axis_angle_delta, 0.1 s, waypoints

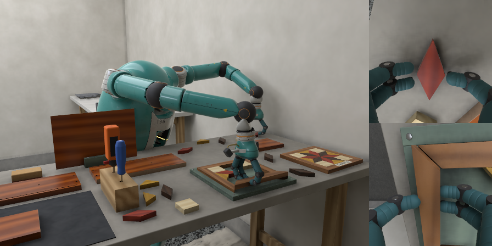R 675 -289 29, 9 -2 -100, -86 50 -9, 23, tips 0 -21 129, 12 18 130, -12 18 131. L 461 406 13, 0 -1 -100, 100 -7 0, 41, tips 0 29 129, 12 -29 131, -12 -29 131. Base. Camera 986 -1182 432, -52 83 -21, 85 52 -1

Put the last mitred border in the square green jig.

right position: -0.4 0.2 -0.8; rotation: -0.39 -0.92 -0.05 0.3; gripper: 0.7; thumb: 0.0 1.1 -0.4; index: 0.0 -1.1 -0.6; middle: 0.0 -1.2 -0.7
left position: -0.1 0.0 0.0; rotation: 0.36 -0.40 0.84 0.3; gripper: 4.4; thumb: 0.0 0.2 0.0; index: 0.0 -0.1 0.0; middle: 0.0 -0.1 0.0
base: 0.0 0.0 0.0
